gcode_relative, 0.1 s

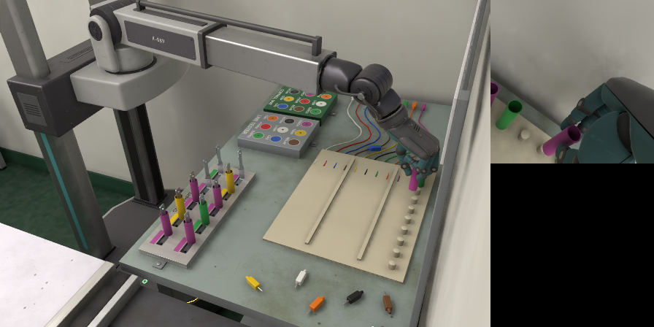R 922 -117 892, 0 0 -100, 100 -1 0, 11, tips 16 34 121, 24 62 122, 6 58 123, -8 29 71, -17 30 62. Base. Camera 999 -998 1517, -41 71 -57, 89 45 -7

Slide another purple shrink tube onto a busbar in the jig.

G91 G1 X-12.2 Y-2.5 Z14.6 A0.0 B0.0 C0.0 S0.0
M100 (ring) 0.0 -0.3 -1.1
M100 (little) 0.2 -0.5 -1.6
